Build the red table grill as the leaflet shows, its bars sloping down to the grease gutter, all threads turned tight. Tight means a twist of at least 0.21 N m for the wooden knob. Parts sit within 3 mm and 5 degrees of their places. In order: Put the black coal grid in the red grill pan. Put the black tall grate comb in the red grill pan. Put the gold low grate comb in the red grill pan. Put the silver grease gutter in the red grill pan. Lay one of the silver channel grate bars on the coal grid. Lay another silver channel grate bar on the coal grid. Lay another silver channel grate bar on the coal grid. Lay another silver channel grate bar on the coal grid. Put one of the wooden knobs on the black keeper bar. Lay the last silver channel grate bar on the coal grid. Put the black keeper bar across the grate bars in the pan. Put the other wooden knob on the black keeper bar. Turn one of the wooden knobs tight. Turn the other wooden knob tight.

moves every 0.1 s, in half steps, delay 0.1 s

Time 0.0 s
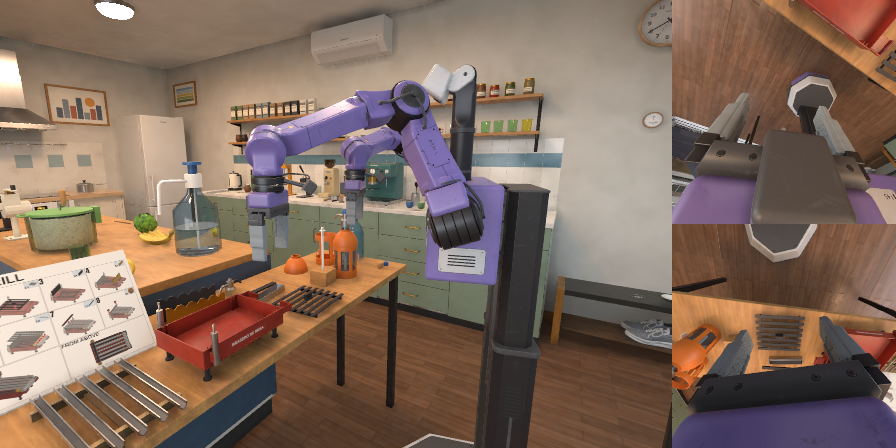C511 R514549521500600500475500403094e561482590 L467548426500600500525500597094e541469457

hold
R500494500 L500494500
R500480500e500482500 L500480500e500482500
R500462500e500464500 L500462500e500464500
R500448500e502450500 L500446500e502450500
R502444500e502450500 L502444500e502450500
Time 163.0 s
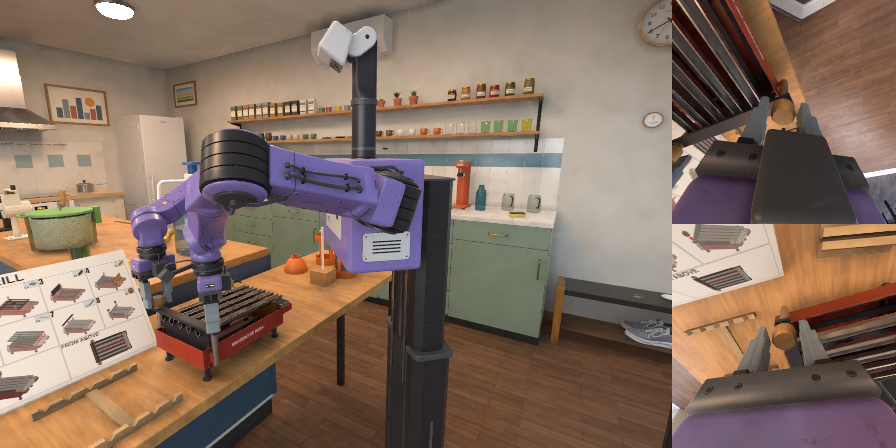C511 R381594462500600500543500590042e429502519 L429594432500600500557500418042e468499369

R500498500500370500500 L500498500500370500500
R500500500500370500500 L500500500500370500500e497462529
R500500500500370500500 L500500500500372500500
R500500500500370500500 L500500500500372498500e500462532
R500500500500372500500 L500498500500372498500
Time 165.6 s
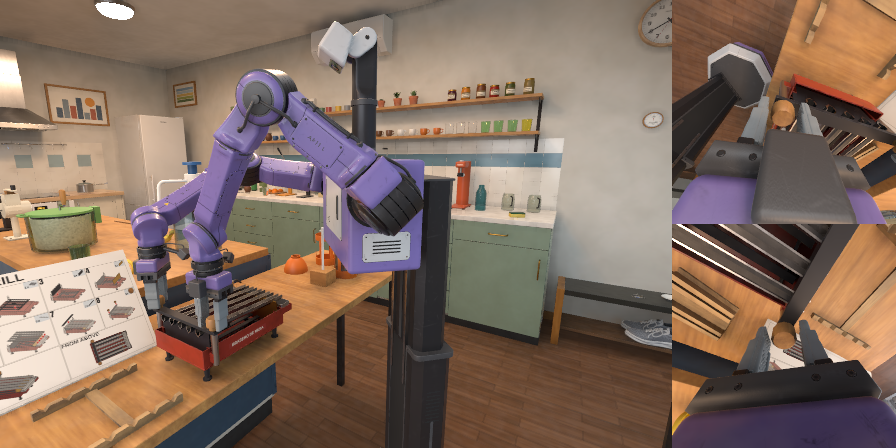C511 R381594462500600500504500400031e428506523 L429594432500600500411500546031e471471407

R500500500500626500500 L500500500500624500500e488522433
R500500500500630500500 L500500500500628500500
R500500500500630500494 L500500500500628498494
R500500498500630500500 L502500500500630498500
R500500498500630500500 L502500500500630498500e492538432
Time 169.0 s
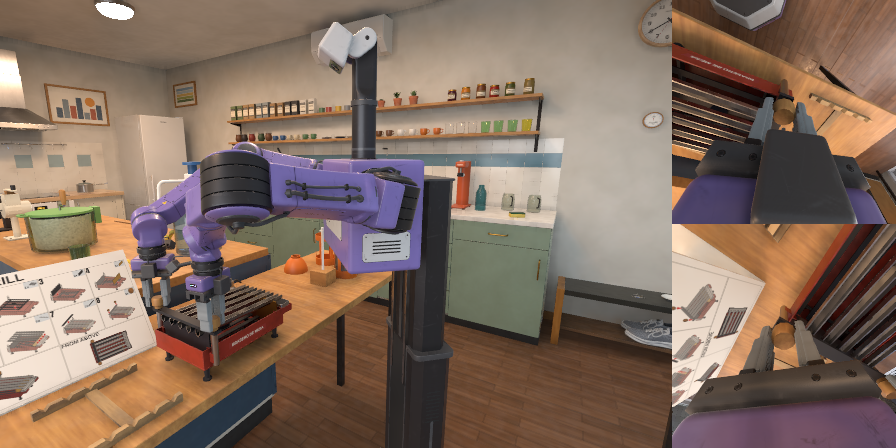C511 R381594462500600500600500501031e430500517 L429594433500600500451500413031e469508365

L500500498500536500500
hold
hold
hold
L500500498500500500500
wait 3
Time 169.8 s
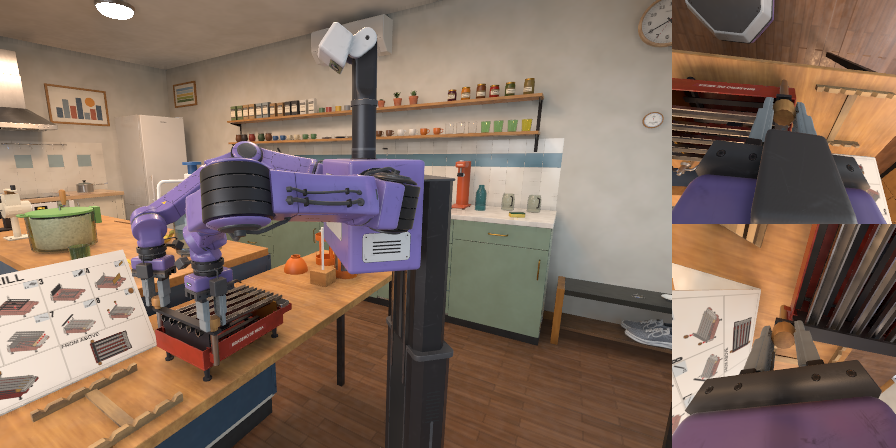C511 R381594462500600500599500487030e430500517 L429594432500600500439500421031e469510365

R500498498500502500523 L500500498500500500523
R500494498 L500496498
R500472498 L500474500
R502446502 L504444502
R520414512 L522412497
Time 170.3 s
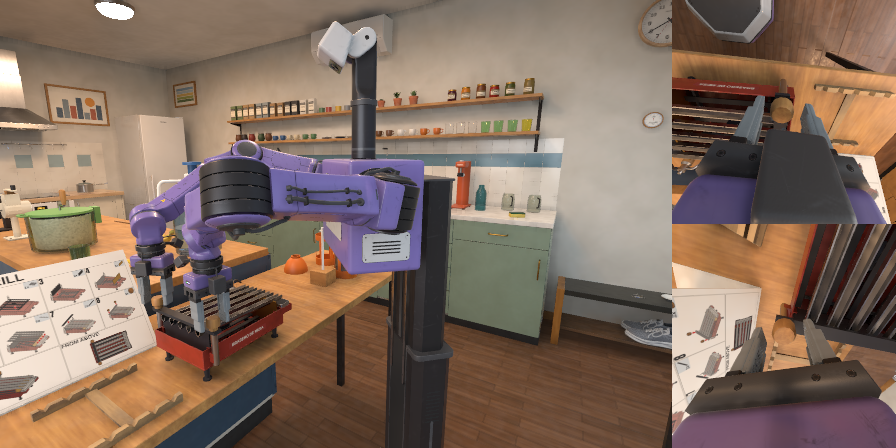C511 R380590461500600500599500486053e431497517 L428590432500600500439500421054e470507364

R539394521 L543394493e539442473
R558386533500498500500 L565388486e552440465
R569394538 L576394483e560446463
R563416535 L569414484e555456469
R548440526 L553438490
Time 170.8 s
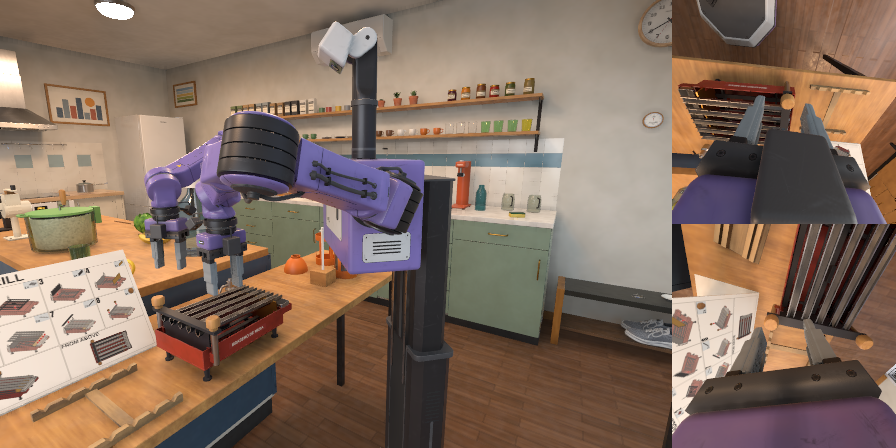C511 R393566468499600499599501487053e439478530 L442566429499600500439500421054e481494356

R524468515 L530468494
R509488507
hold
hold
hold
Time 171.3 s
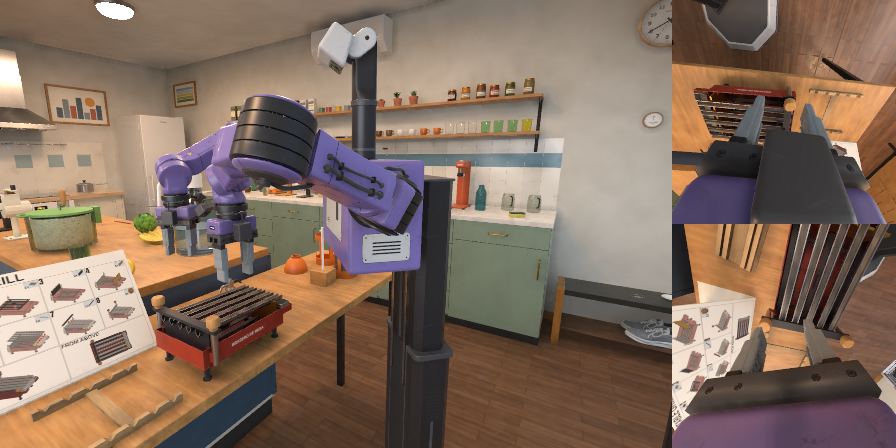C511 R396562470500600500599500487053e442475533 L445562428500600500439500421054e484492355

hold
hold
L500498500
R498500502
hold
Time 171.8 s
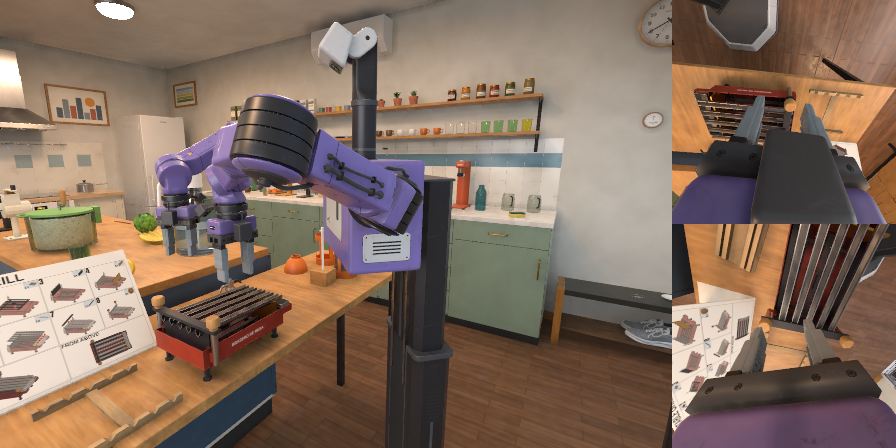C511 R396562470500600500599500487053e442475533 L446562428500600500439500421054e484492355

R500500502
hold
hold
hold
hold
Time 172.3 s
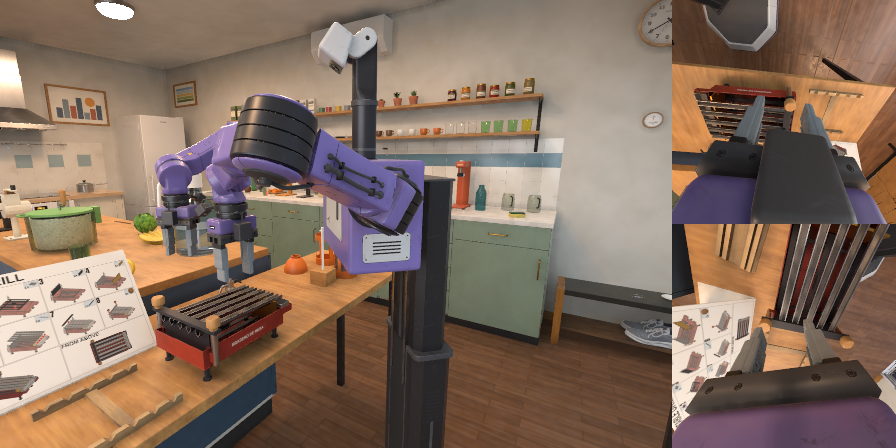C511 R396562470500600500599500487053e442475533 L446562428500600500439500421054e484492355

hold
hold
hold
hold
hold
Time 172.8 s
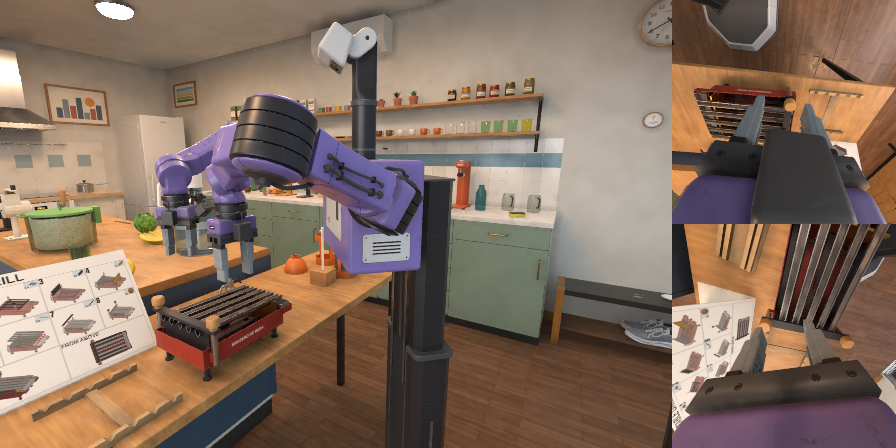C511 R396562470500600500599500487053e442475533 L446562428500600500439500421054e484492355

done
